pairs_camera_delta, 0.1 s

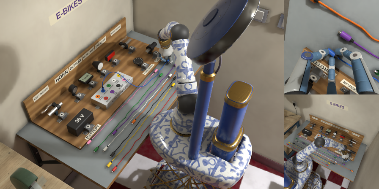R 165 -224 2112, 15 49 86, -51 78 -36, 19, tips 0 -17 146, 16 9 146, -15 9 146. Base. Camera 1387, -1 -69 -72

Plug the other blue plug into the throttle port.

position x=+2 y=+0 z=+4 rotation rx=-0.2 ry=+0.0 rz=+0.1 grip=+2 thumb thumb_x=+0 thumb_y=-2 thumb_z=+1 index index_x=+0 index_y=+0 index_z=+0 middle middle_x=+0 middle_y=+0 middle_z=+0 | base forward=+0 left=+0 turn_left=+0.0
